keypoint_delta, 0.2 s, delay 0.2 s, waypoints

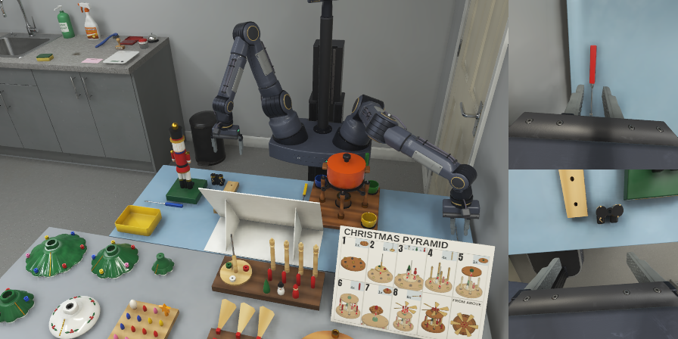R -178 1011 1594, 0 100 0, -97 0 26, 110. L 653 1076 1093, 12 99 -9, -94 15 31, 30. Base. Camera 1902, -4 58 82, 100 6 0

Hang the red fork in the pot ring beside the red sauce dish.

R501500499498500501498499501 L499506476507500508507499510 B500500500
